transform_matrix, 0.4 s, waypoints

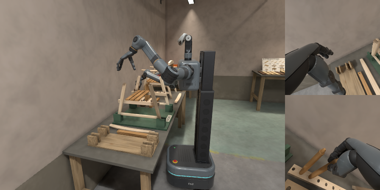R 593 -499 215, 6 -1 -100, 98 -19 6, 5, tips 16 35 122, 24 55 124, 6 59 124, -13 52 121. L 527 297 549, 0 0 -100, -100 0 0, 96, tips 17 13 122, 29 -106 123, 6 -107 125, -18 -107 121. Base. Camera 201 1554 703, 16 -95 -27, -99 -16 -4
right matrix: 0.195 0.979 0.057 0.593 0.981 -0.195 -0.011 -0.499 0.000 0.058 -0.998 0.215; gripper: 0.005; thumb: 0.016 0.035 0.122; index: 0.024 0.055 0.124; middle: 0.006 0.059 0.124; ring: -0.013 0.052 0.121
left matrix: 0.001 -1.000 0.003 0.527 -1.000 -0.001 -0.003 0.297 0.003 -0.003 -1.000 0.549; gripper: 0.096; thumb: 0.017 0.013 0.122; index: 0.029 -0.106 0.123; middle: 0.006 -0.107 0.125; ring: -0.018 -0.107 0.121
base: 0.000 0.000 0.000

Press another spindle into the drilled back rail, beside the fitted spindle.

right matrix: 0.194 0.980 0.038 0.593 0.981 -0.194 0.000 -0.499 0.007 0.037 -0.999 0.213; gripper: 0.000; thumb: 0.021 0.069 0.106; index: 0.022 0.035 0.115; middle: 0.006 0.049 0.119; ring: -0.013 0.053 0.121
left matrix: 0.001 -1.000 -0.001 0.530 -1.000 -0.001 0.000 0.295 0.000 0.001 -1.000 0.549
